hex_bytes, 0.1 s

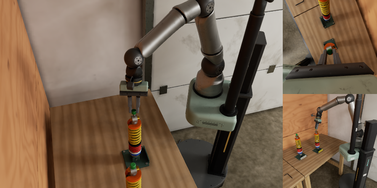R -28 828 821, -1 95 -30, -100 0 5, 19. Base. Camera 1168, 0 67 74, 100 0 0

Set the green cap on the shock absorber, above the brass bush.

7FC80180D800800800FFF800800800
